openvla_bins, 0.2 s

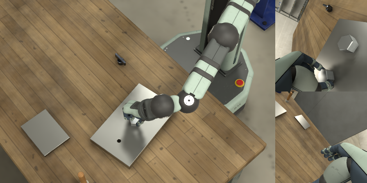R -104 -388 1458, 3 51 86, -76 57 -31, 81, tips 13 -10 103, 18 89 104, 3 90 105, -11 90 102. L -11 93 1474, -8 63 78, 77 53 -35, 13, tips 12 -21 104, 14 -56 105, 6 -38 53, -9 -36 47. Camera 1353, -3 -51 -86

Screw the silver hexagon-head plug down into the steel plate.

128 128 128 128 128 128 255 128 128 128 128 128 128 128 128 128 128 128 128 128 128 128 128 126 126 40 127 139 131 126 118 131 128 128 128 128 128 128
